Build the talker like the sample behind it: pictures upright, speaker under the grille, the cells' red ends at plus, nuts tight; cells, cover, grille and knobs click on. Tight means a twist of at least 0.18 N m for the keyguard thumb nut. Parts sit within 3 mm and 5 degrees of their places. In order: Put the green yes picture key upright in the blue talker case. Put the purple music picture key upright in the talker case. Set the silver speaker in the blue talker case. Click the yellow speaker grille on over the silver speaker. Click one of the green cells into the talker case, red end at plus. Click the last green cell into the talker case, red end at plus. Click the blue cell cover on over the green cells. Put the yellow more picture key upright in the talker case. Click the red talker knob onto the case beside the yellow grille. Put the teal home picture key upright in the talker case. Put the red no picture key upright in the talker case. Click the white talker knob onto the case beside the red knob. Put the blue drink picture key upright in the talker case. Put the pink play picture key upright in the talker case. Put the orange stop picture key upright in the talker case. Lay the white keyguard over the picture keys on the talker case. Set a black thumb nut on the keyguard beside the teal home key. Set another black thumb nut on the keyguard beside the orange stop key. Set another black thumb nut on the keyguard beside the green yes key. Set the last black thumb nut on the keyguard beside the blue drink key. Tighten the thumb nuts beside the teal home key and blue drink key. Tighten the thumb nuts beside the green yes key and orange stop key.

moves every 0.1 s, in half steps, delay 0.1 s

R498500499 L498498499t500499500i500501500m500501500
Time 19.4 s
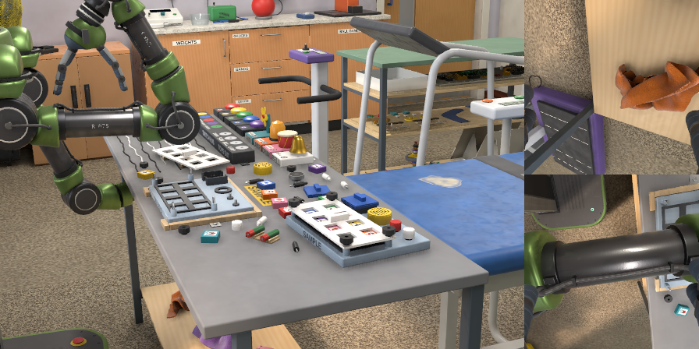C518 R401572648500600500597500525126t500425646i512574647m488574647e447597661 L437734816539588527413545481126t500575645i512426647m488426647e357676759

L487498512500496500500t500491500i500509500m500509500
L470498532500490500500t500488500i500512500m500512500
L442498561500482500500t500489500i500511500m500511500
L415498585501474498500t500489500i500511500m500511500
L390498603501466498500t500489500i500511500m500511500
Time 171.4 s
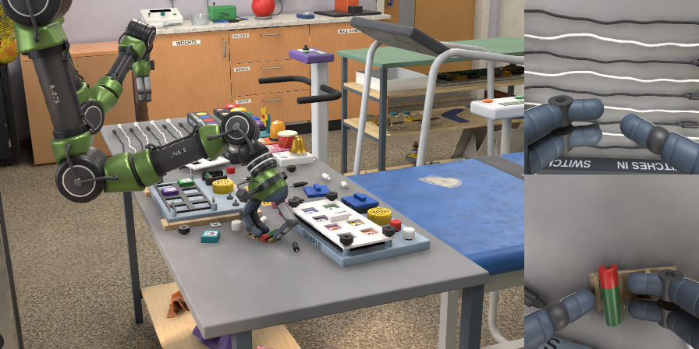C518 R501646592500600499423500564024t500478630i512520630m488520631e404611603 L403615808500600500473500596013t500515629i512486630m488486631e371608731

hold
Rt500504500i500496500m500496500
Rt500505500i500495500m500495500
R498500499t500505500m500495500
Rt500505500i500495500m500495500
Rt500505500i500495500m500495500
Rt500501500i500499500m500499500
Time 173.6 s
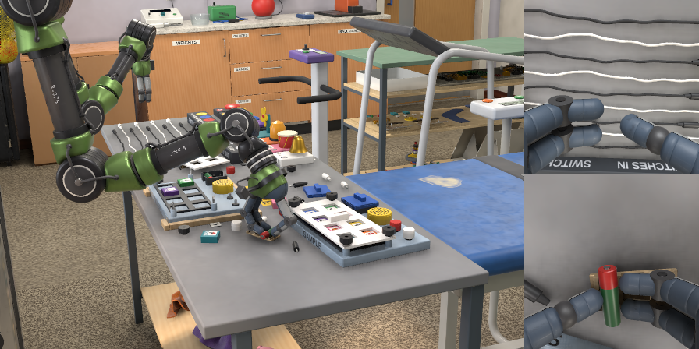C518 R501644592500600499423500564012t500485629i512514630m488514631e404611603 L403615808500600500473500596013t500515629i512486630m488486631e371608731

hold
hold
hold
R498506499
R498510499
R498514499
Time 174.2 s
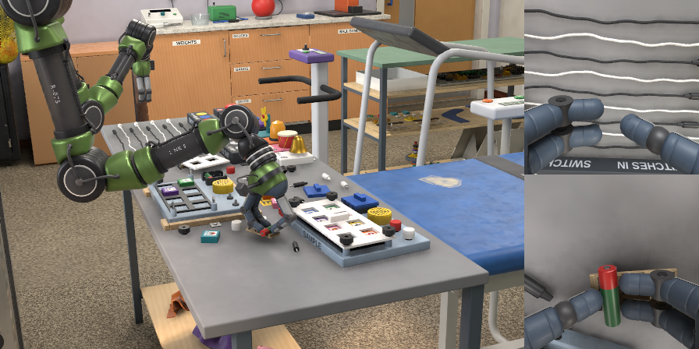C518 R501643592500600499423500564012t500485629i512514630m488514631e405611603 L403615808500600500473500596013t500515629i512486630m488486631e371608731

R498514499
R498512499
R498508499
hold
hold
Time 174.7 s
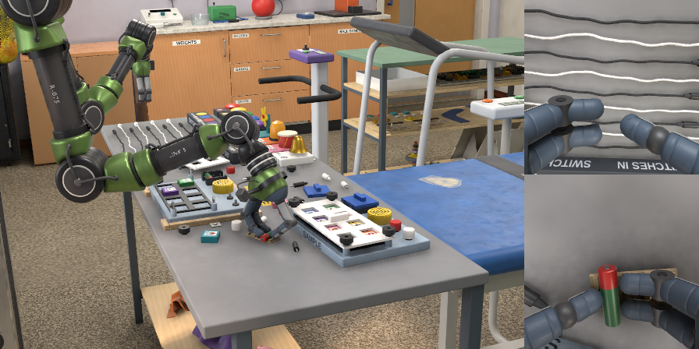C518 R501646592500600499423500564012t500485629i512514630m488514631e404611603 L403615808500600500473500596013t500515629i512486630m488486631e371608731

Ri500498500m500498499
R498500499t500501500i500499500m500499500
Rt500499500i500501500m500501500
R498500499t500497500i500502500m500502500
Rt500496500i500504500m500504500
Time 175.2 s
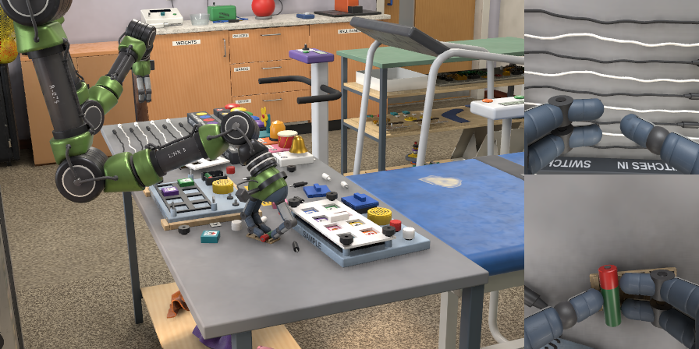C518 R501646592500600499423500564013t500485629i512515631m488515631e404611603 L403615808500600500473500596013t500515629i512486630m488486631e371608731

R498496499t500495500i500505500m500505500
R498478499
R498460499
R500452500
R498458499
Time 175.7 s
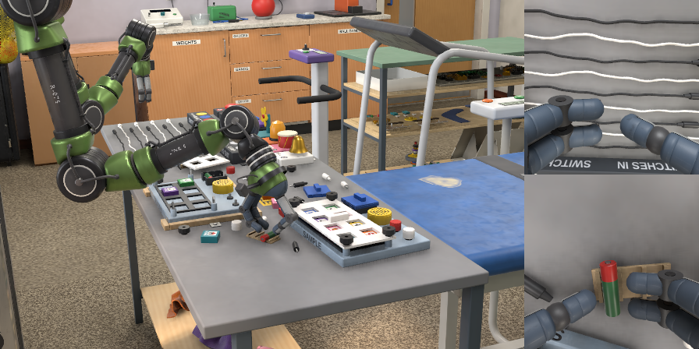C518 R501642592500600499423500564023t500479629i512520631m488520631e405611603 L403615808500600500473500596013t500515629i512486630m488486631e371608731

R498472499
hold
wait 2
Rt500499501
Rt500493507i500506506m500506506
Rt500476516i500523515m500523515
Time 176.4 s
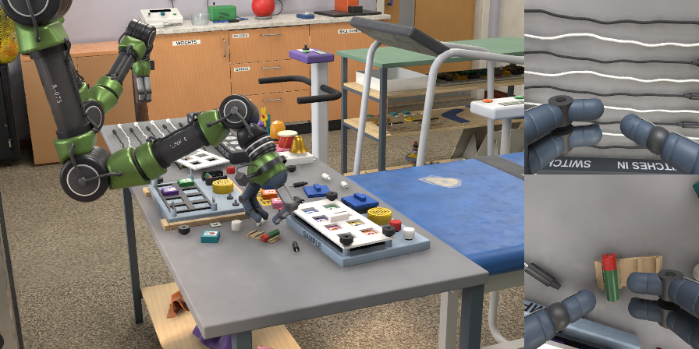C518 R501637592500600499423500564023t500479629i512520631m488520631e406611603 L403615808500600500473500596013t500515629i512486630m488486631e371608731

Rt500458516i500541516m500542516
Rt500458509i500545508m500546508
Ri500531501
Rt500484498i500516498
Rt500493499m500505499
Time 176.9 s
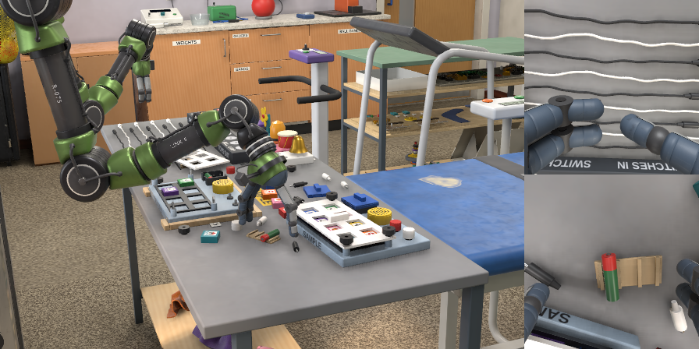C518 R501637592500600499423500564119t500432647i512568647m488569648e406611603 L403615808500600500473500596013t500515629i512486630m488486631e371608731

hold
Rt500504500i500495500m500496500
Rt500512500i500487500m500488500
R500498500i500488500m500489500
Rt500511500i500489500m500489500
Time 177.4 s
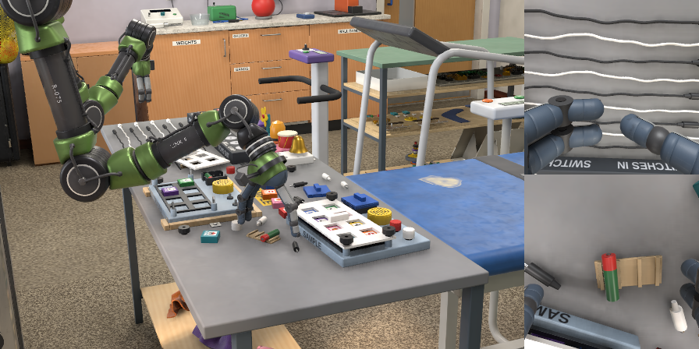C518 R501637592500600499423500564114t500433646i512564647m488565647e406611603 L403615808500600500473500596013t500515629i512486630m488486631e371608731

Rt500511500i500489500m500489500
Rt500511500i500488500m500489500
Rt500511500i500488500m500489500
Rt500511500i500488500m500489500
Rt500511500i500488500m500489500
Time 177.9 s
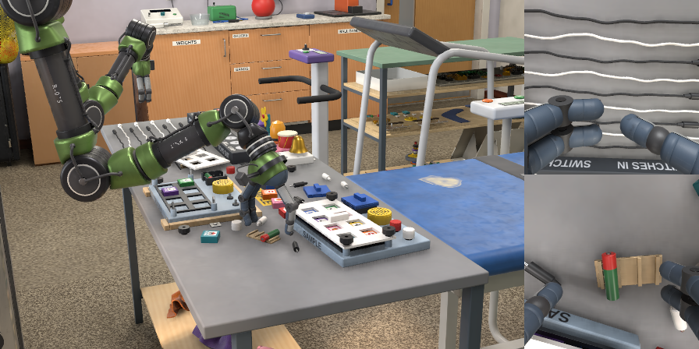C518 R501637592500600499423500564082t500449646i512547647m488549647e407611603 L403615808500600500473500596013t500515629i512486630m488486631e371608731

Rt500511500i500488500m500489500
Rt500511500i500488500m500489500
Rt500512500i500488500m500488500
Rt500512500i500488500m500488500
Rt500513500i500488500m500487500
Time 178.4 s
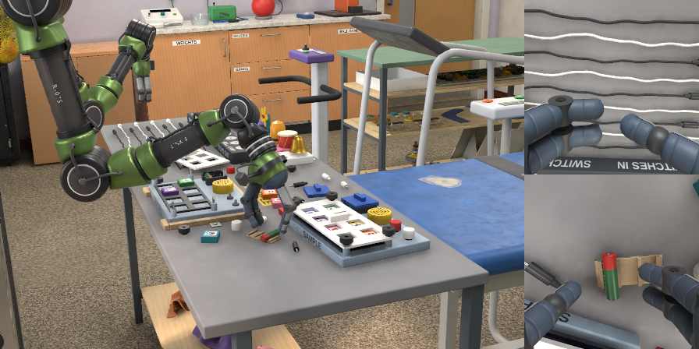C518 R501637592500600499423500564047t500466646i512530647m488533647e407611603 L403615808500600500473500596013t500515629i512486630m488486631e371608731

Rt500512500i500494500m500488500
Rt500506500i500495500m500494500
Rt500504499i500496499m500496499
Ri500498500
Ri500499500
R498500499m500499500
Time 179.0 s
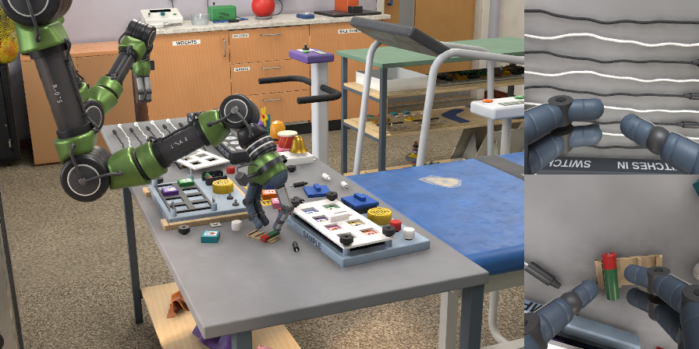C518 R501637592500600499423500564023t500480645i512519646m488520646e407611603 L403615808500600500473500596013t500515629i512486630m488486631e371608731

R498502499
R498500499
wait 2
R500500497
hold
R498498499
R498498499
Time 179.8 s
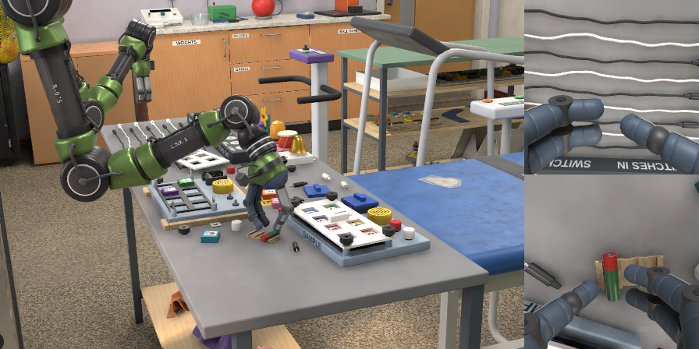C518 R501638592500600499423500564022t500480645i512519647m488519646e407611603 L403615808500600500473500596013t500515629i512486630m488486631e371608731

hold
R498502499
hold
R498504499
hold
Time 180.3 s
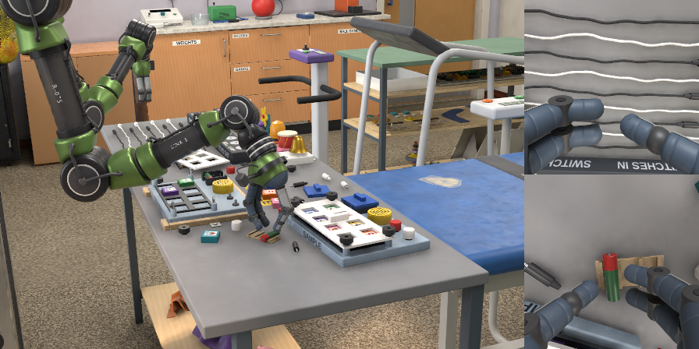C518 R501638592500600499423500564022t500480645i512519647m488519646e407611603 L403615808500600500473500596013t500515629i512486630m488486631e371608731

R498504499
R498504499
R498506499
R498506499
R498506499
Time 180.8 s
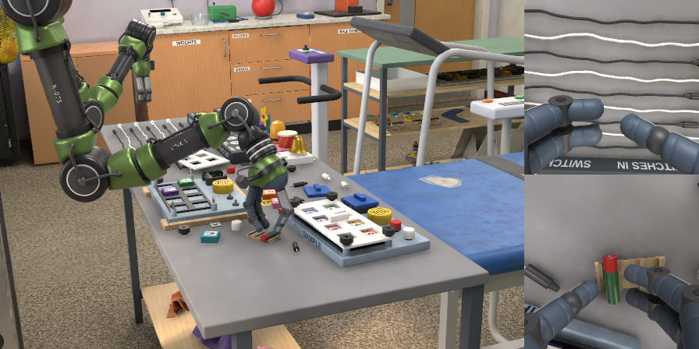C518 R501639592500600499423500564022t500480645i512519647m488519646e406611603 L403615808500600500473500596013t500515629i512486630m488486631e371608731

R498506499
R498506499
R498508499
R498508499
R498506499
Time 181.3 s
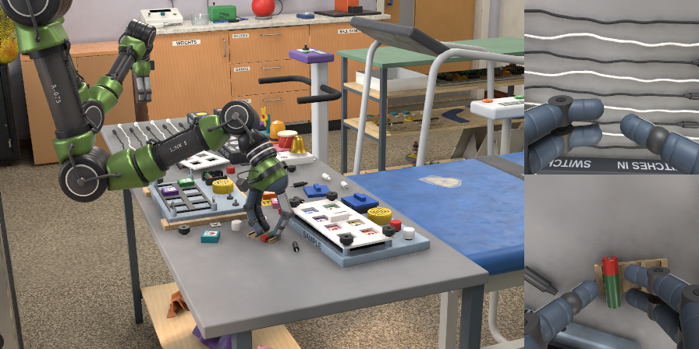C518 R501641592500600499423500564022t500480645i512519647m488519646e406611603 L403615808500600500473500596013t500515629i512486630m488486631e371608731

R498506499
R500506500
hold
hold
R498498499
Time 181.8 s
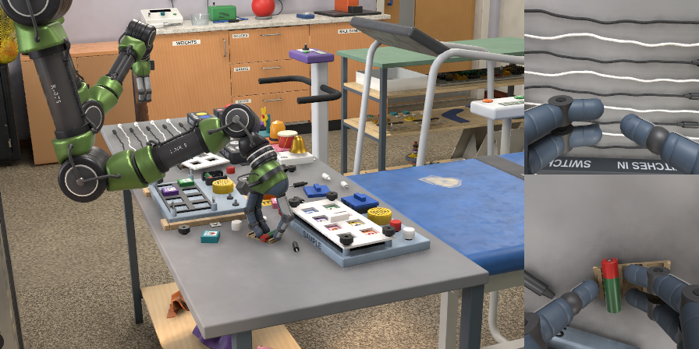C518 R502642592500600499423500564022t500480645i512519647m488519646e405611603 L403615808500600500473500596013t500515629i512486630m488486631e371608731

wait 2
Rt500503500i500496500m500496500
Rt500504500i500495500m500495500
R498500499t500504500i500495500
Rt500504500i500495500m500495500
Rt500504500i500495500m500495500
Rt500504500i500499500m500495500
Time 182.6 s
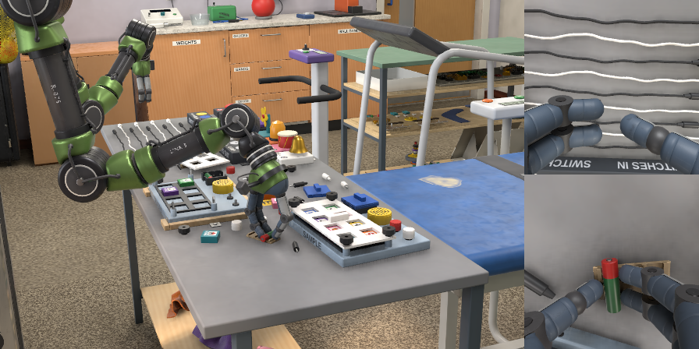C518 R501642592500600499423500564013t500484645i512514647m488514647e405611603 L403615808500600500473500596013t500515629i512486630m488486631e371608731

Rt500501500i500499500m500499500
Rt500503498i500496498m500497498
Rt500504498i500495498m500496498
Rt500505498i500495498m500495498
hold
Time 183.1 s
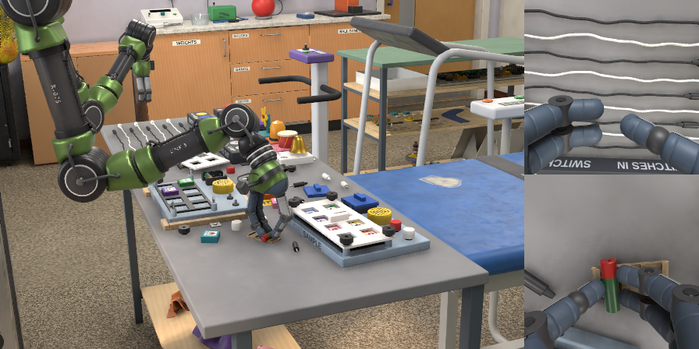C518 R501642592500600499423500564009t500486645i512512646m488512646e405611603 L403615808500600500473500596013t500515629i512486630m488486631e371608731

hold
Rm500496499
hold
R498498499
R498496499
R498492499
R498484499
R498478499
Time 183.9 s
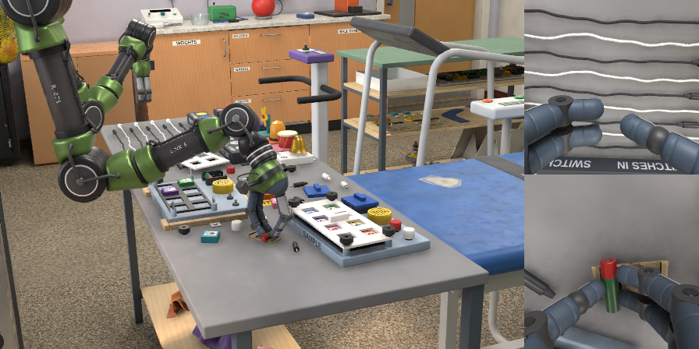C518 R501642592500600500423500564008t500486645i512512646m488512647e405611603 L403615808500600500473500596013t500515629i512486630m488486631e371608731

hold
hold
hold
R500498500
hold
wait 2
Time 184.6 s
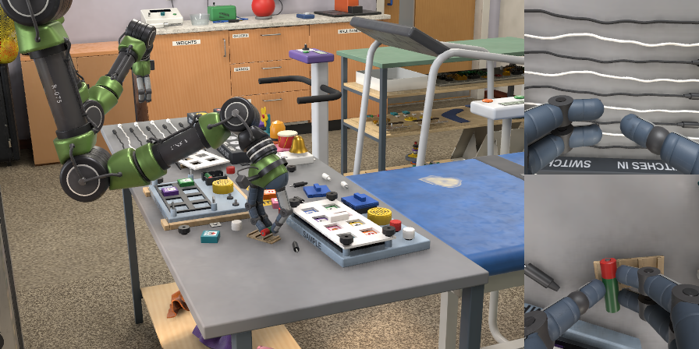C518 R502639592500600499423500564008t500486645i512512646m488512647e406611603 L403615808500600500473500596013t500515629i512486630m488486631e371608731

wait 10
R497472500503498500500
R493446508502492501500
R483428541505482504500
R467432580505470510500
R454454617507460514500
R446476636507456517500
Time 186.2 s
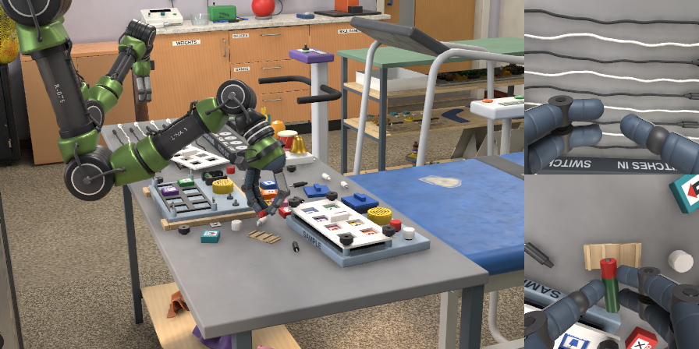C518 R499629599498600502418497557008t500486645i512512646m488512647e409610604 L403615808500600500473500596013t500515629i512486630m488486631e371608731

R442494646508452518500
R441500647509450521500
R441502650507446522500
R441500650506446521500
R441500650503446521500
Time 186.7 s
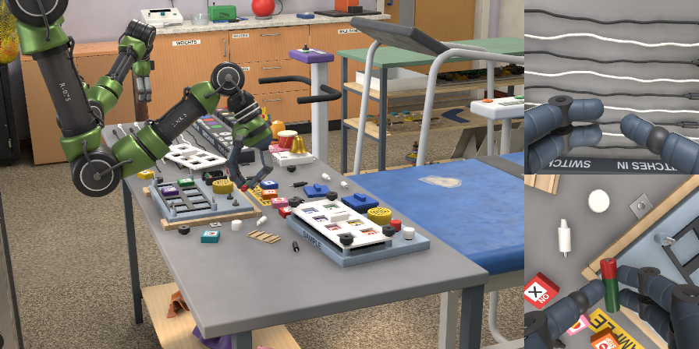C518 R488626630483599503404483523008t500486645i512512646m488512647e409610609 L403615808500600500473500596013t500515629i512486630m488486631e371608731

R441500650503448521500
R441500650501450520500
R442502646500454518500
R449506633500460516500
R456512612499468513500
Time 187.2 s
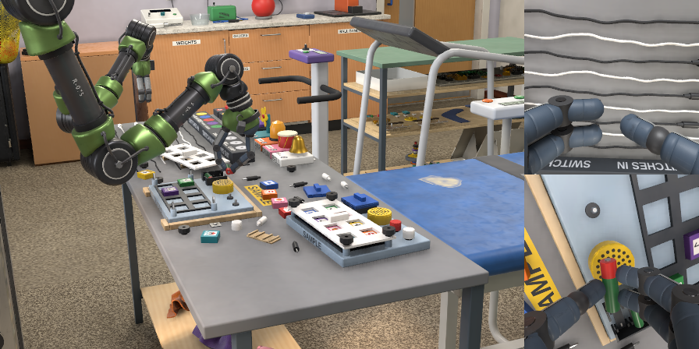C518 R476626664469595494406468485008t500486645i512512646m488512647e415607620 L403615808500600500473500596013t500515629i512486630m488486631e371608731

R469524576499480507500
R483532541499490504500
R491526513500496503500
hold
hold
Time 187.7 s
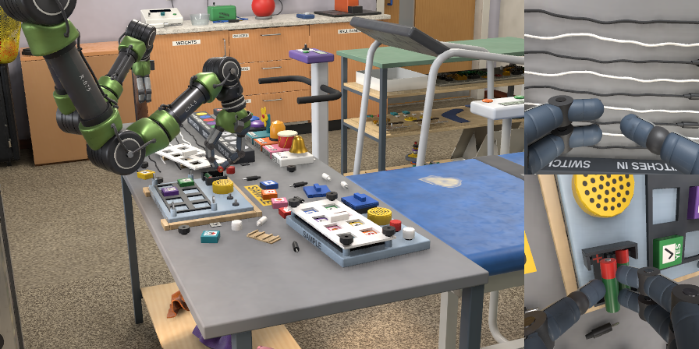C518 R471631680464593487412462471008t500486645i512512646m488512647e417605627 L403615808500600500473500596013t500515629i512486630m488486631e371608731

R500500497
hold
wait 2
Ri500497499m500495498
hold
R500498497
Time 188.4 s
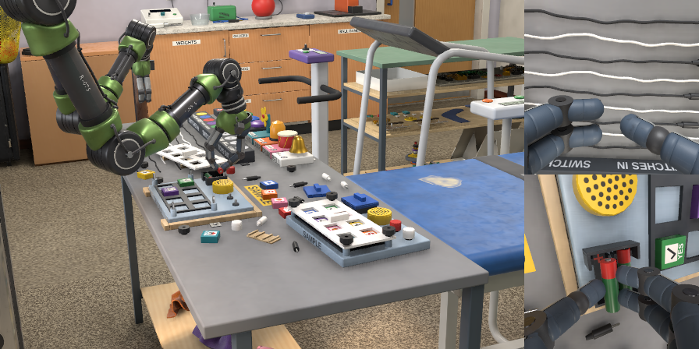C518 R471631680464593488412462471008t500486645i512512646m488512647e416605627 L403615808500600500473500596013t500515629i512486630m488486631e371608731

hold
hold
R498504496
R500510494501498498500
R500514494
R500512494
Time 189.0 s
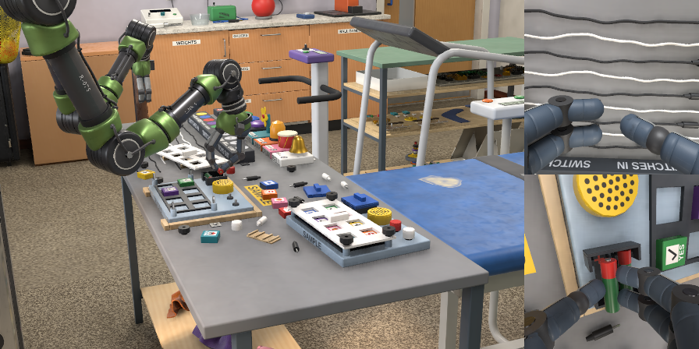C518 R471632680464593488412462471008t500486645i512512646m488512646e416605626 L403615808500600500473500596013t500515629i512486630m488486631e371608731

R500510497
R500508497
R500508497
Ri500496499m500498499
hold
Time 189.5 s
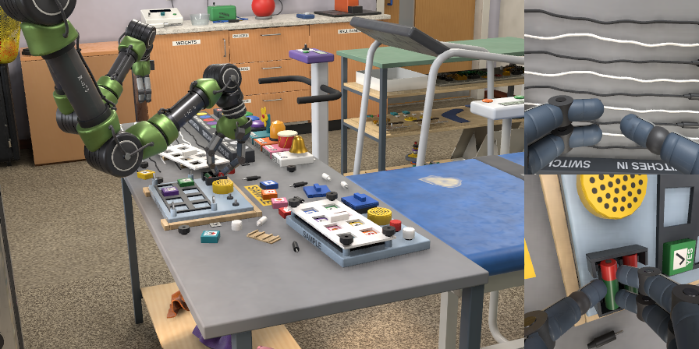C518 R471635680465593488412463470006t500487644i512512646m488509645e415606626 L403615808500600500473500596013t500515629i512486630m488486631e371608731

hold
Rt500501500i500498500m500499500
R497500497t500501500i500500499m500499500
R497498497t500498500i500502500m500501500
Rt500497500i500503500m500503500
R498496499t500497500i500503500
R498492499m500503500
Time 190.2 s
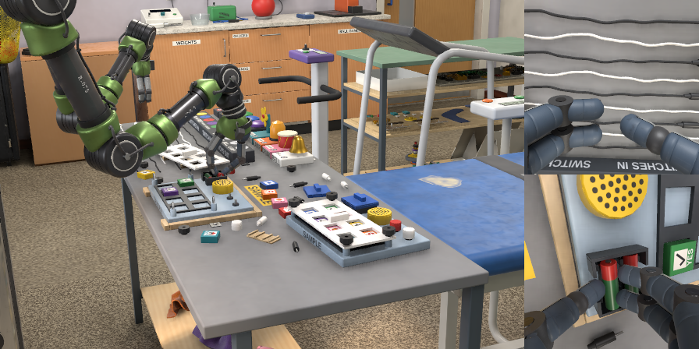C518 R471635680465593488412463470009t500486645i512514647m488510645e415606626 L403615808500600500473500596013t500515629i512486630m488486631e371608731

R498486499i500502500m500503500
R500484497t500499500m500504501
R500488497t500499501
Rt500499501
hold
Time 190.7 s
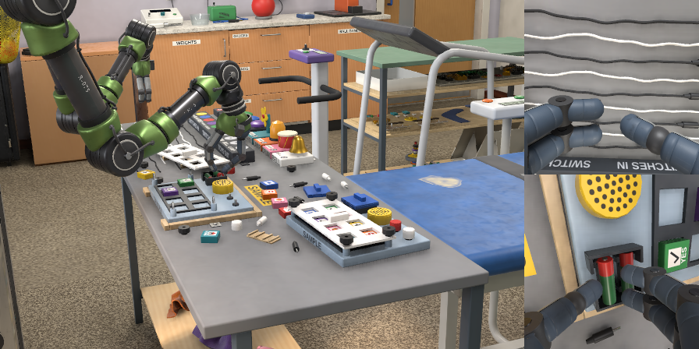C518 R471632680465593488412463470016t500483645i512517647m488516646e416605626 L403615808500600500473500596013t500515629i512486630m488486631e371608731

Rt500499500m500501500
hold
R498498499501500498500t500505500i500496500m500496500
R497496497504498490500i500495500
R497494495507498480500t500505500i500495500m500496500
R497492495511500475500t500505500i500495500m500495500
R497494495510500477500t500505500i500495500m500495500
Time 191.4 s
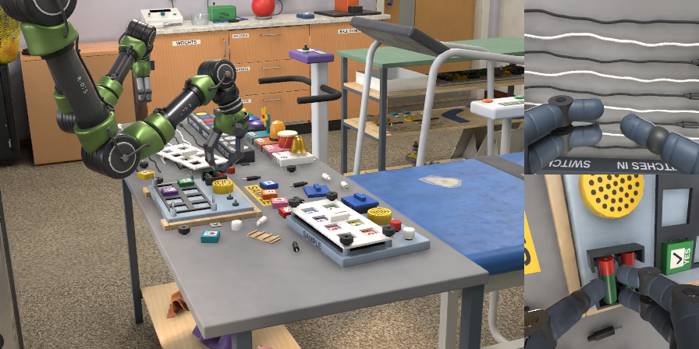C518 R471632679472595490410470469007t500487646i512512647m488512646e414606625 L403615808500600500473500596013t500515629i512486630m488486631e371608731

Rt500505500i500495500m500495500
R498500499t500505500i500495500m500495500
R500506497501500498500t500502500i500498500m500498500
R500510497t500510495i500492497m500493497
R498516496t500523486i500482490m500482491
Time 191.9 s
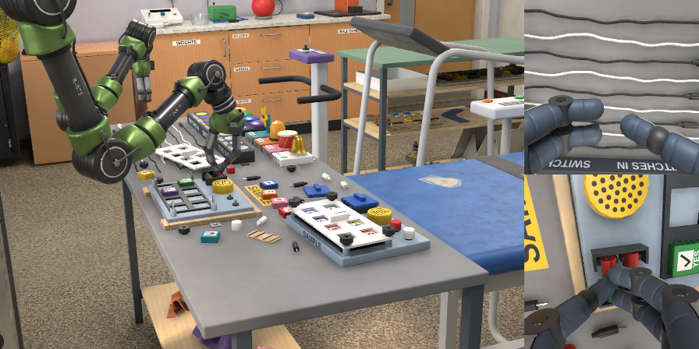C518 R471632679480598493408479468000t500494646i512506647m488507647e410608622 L403615808500600500473500596013t500515629i512486630m488486631e371608731

R498518496t500525483i500479488m500480489
R498524499t500518489i500482491m500485492
R501528498t500511494i500487494m500489495
R503532500t500506497i500490496m500492497
R504530501t500503499i500492497m500494498
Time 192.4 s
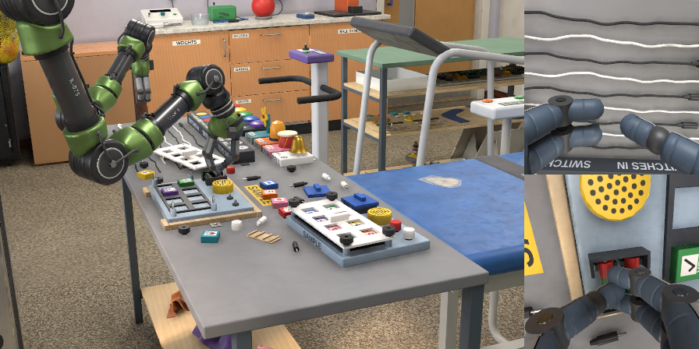C518 R470634679480598493408479468000t500502641i512505646m488504644e409608621 L402615808500600500473500596013t500515629i512486630m488486631e371608731

R504528501t500499501i500495498m500496500
R503524500t500497503i500496499m500497500
R503518500
R503510500
R501502498
R501494498
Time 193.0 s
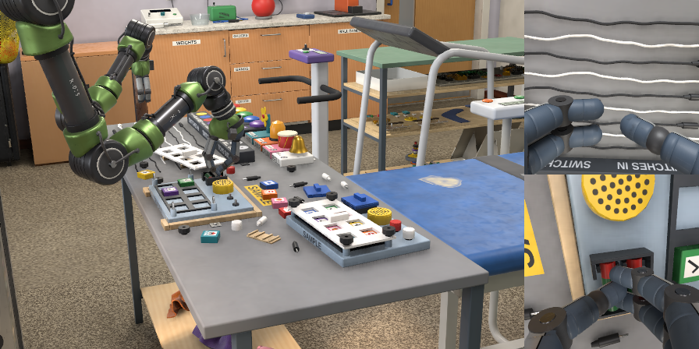C518 R470635679480598494408479468000t500504641i512507646m488507646e409608621 L403615808500600500473500596013t500515629i512486630m488486631e371608731

R501488498t500496502
R500484500t500497501i500494498m500496499
R498486499
Rt500501499i500495498m500496498
Rt500502499i500495498m500496498
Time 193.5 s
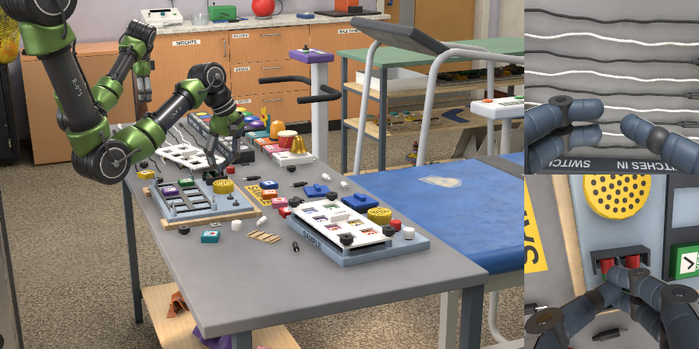C518 R471633679480598493408479468000t500500643i512505646m488504646e409608621 L403615808500600500473500596013t500515629i512486630m488486631e371608731

Rt500503499i500494498m500495498
Rt500504499m500495498
R500496497t500504498i500494497
R504480498t500498500i500499498m500500499
R515464495501502498500t500486502i500510500m500510501
R554466486501504496500t500478503i500517501m500517501
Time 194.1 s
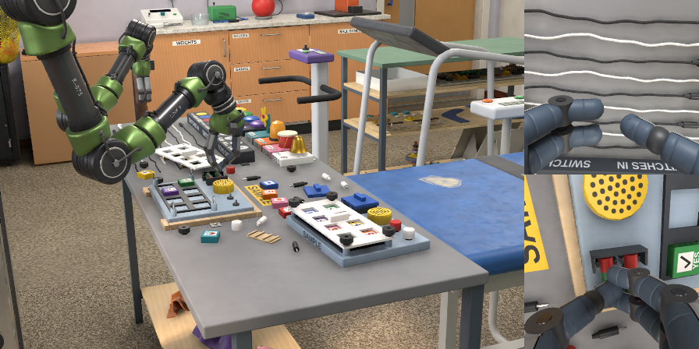C518 R471632679480598493408479468000t500500643i512504646m488504646e410608621 L403615808500600500473500596013t500515629i512486630m488486631e371608731

R596482478502508491500t500479503i500516501m500517501
R630496472503512487500
R642500470505514485500
R644500468506514484500t500499500i500501500m500501500
R644500468504514483500
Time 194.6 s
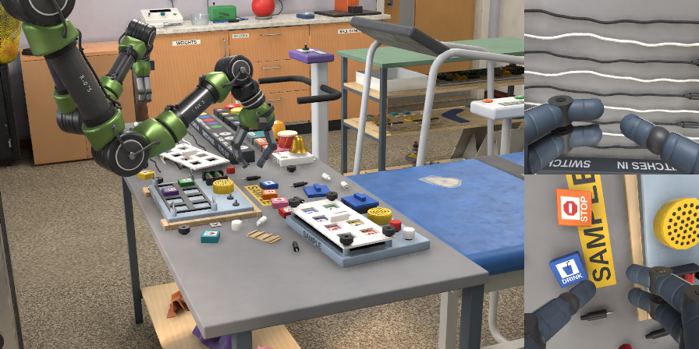C518 R495628674487599497404486475027t500477646i512521647m488522647e419605624 L403615808500600500473500596013t500515629i512486630m488486631e371608731

R642500470504514483500
R640500470503514484500
R626500474503512487500
R605502477502508489500
R570512484502506491500
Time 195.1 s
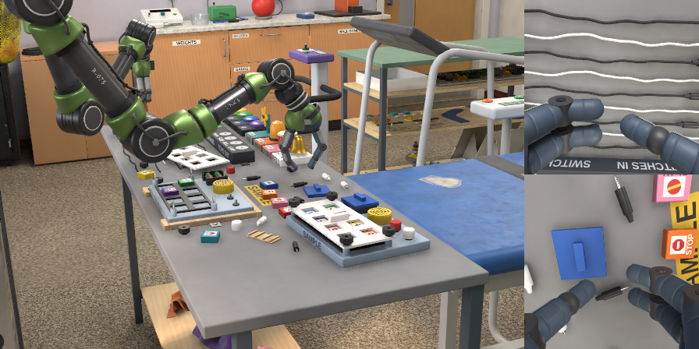C518 R525628667497600500401497484026t500477646i512521647m488521647e435598626 L403615808500600500473500596013t500515629i512486630m488486631e371608731

R538520490
R512518495
hold
R498502499
hold
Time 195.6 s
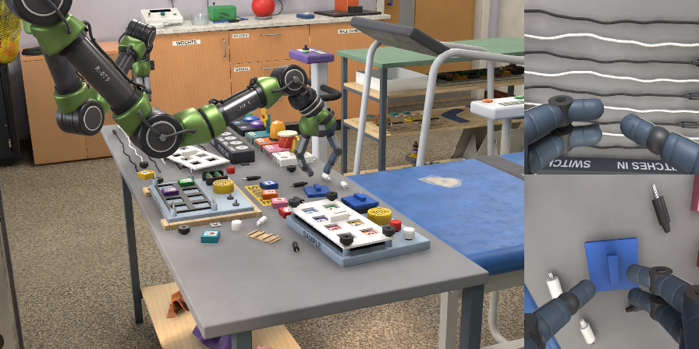C518 R532631665500600500401500486026t500477646i512521647m488521647e439595626 L403615808500600500473500596013t500515629i512486630m488486631e371608731

hold
hold
R497508497
R497518497
R495528496
R497532497
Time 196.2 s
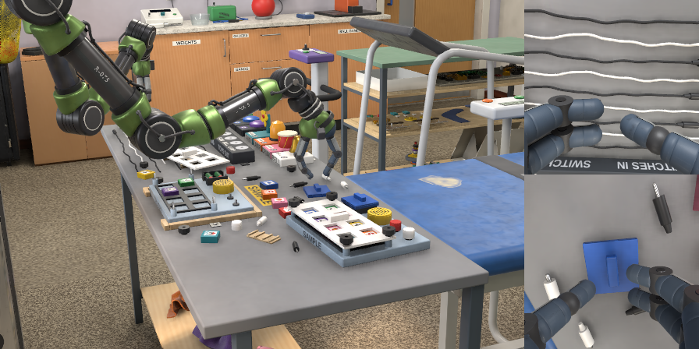C518 R532633665500600500401500486026t500477646i512521647m488521647e439595626 L403615808500600500473500596013t500515629i512486630m488486631e371608731

R497532497
R498530499
R498524499
R498516499
hold
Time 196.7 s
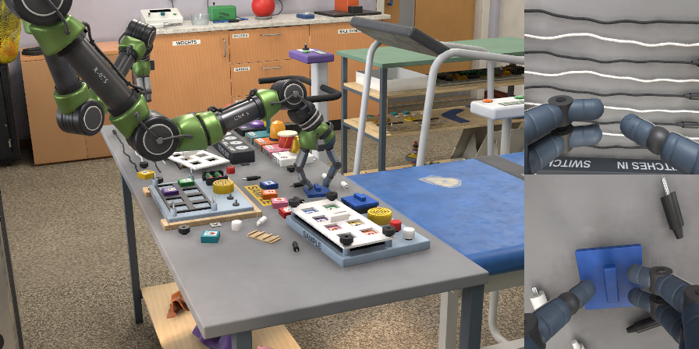C518 R532640665500600500401500486026t500477646i512521647m488521647e437596625 L403615808500600500473500596013t500515629i512486630m488486631e371608731

hold
hold
R498500499t500505500i500496500m500496500
R498502499i500495500m500495500
Rt500505500i500495500m500495500
Rt500505500i500495500m500495500
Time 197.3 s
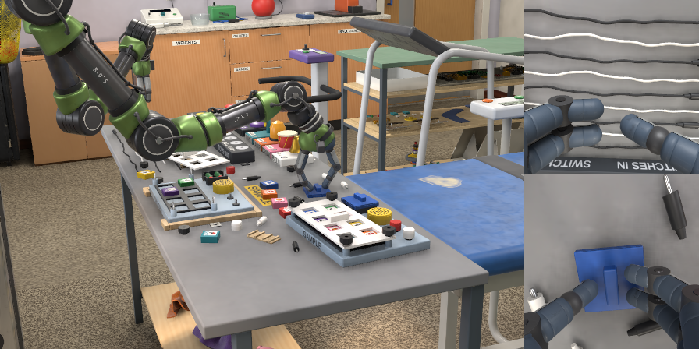C518 R532641665500600500401500486021t500481646i512519647m488519647e437596625 L403615808500600500473500596013t500515629i512486630m488486631e371608731

Rt500505500i500495500m500495500
Rt500505500i500495500m500495500
Rt500506500i500500499m500500499
R500496497t500505500i500501500m500502500
R498474496t500505497i500494498m500495498
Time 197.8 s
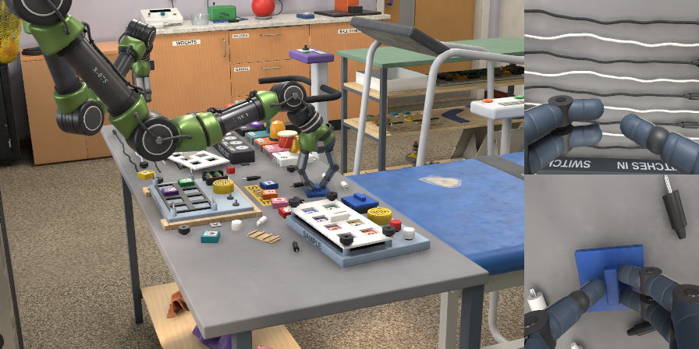C518 R532641665500600500401500486010t500486646i512514647m488514647e437596625 L403615808500600500473500596013t500515629i512486630m488486631e371608731

R491448498500498500500t500509495i500488496m500488496
R455428506500496500500t500513493i500484494m500483494
R412428513500492500500m500486495
R372446519500490500500t500514493i500488495m500488495
R351466522500488500500
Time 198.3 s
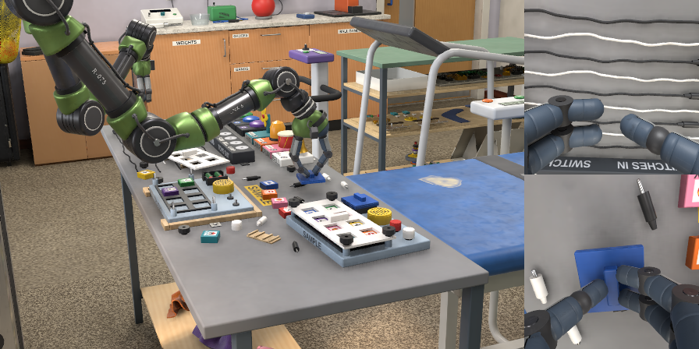C518 R526631667500600500401500484006t500488645i512512646m488512646e434598625 L403615808500600500473500596013t500515629i512486630m488486631e371608731

R342480524499486502500
R339486524499486502500
R342486524499486502500
R344486524500486503500
R357488522500488503500
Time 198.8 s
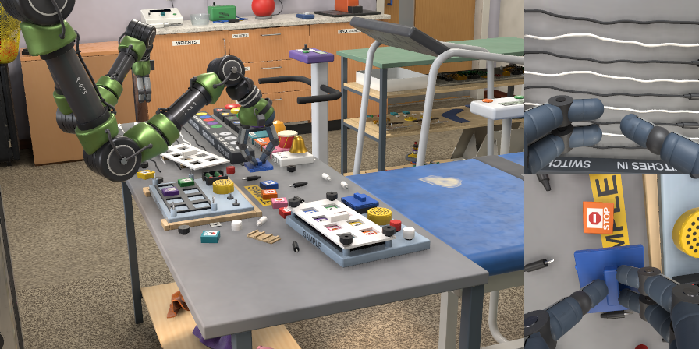C518 R492625673501600500403501474006t500488644i512512646m488512646e414607621 L403615808500600500473500596013t500515629i512486630m488486631e371608731

R376492517
R413502512500494500500
R448512505
R477514502
hold
